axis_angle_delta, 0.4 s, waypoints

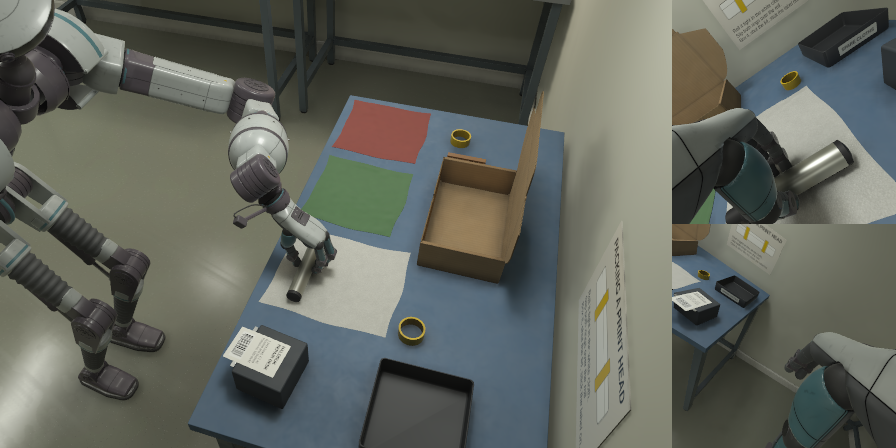R 470 -679 1146, 0 0 -100, 100 0 0, 119, tips 21 -14 152, 30 130 154, 6 130 155. L 782 -14 881, 1 -1 -100, -100 0 -1, 27, tips 22 -33 153, 30 -80 155, 6 -81 154. Base. Camera 1096 -807 1939, -20 65 -74, 96 29 0

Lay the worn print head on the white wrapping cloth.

right position: 0.0 0.0 0.0
left position: 0.0 0.0 -0.6; rotation: 0.33 0.94 0.05 0.1; gripper: 2.4; thumb: 0.0 0.0 0.0; index: 0.0 0.0 0.0
base: 0.0 0.0 0.0
